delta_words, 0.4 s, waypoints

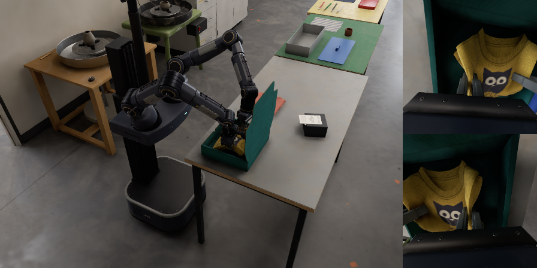R 109 1161 1263, 13 97 21, -48 24 -84, 8. L 178 1161 1379, -12 97 -20, -49 -24 -84, 8. Base. Camera 1221, -2 65 76, 100 4 0

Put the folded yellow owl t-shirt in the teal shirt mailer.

R right 5 down 24 near 4 tipnear 1 tipleft 1 L right 5 down 24 near 3 tipaway 0 close 1 B500500500
